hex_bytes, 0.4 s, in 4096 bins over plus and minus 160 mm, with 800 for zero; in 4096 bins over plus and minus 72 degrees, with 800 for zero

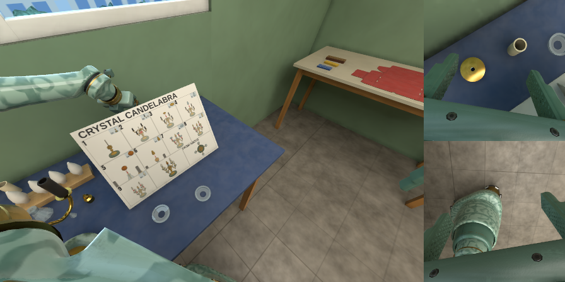R 436 284 110, 0 100 0, 84 0 -54, 110. L -337 399 537, 2 85 53, 100 0 -4, 86. Base. Head 21 48. Camera 564, 0 74 67, 100 0 0

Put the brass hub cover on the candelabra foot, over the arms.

8008008008008008000006186B3B897907F58A238F800800800800800
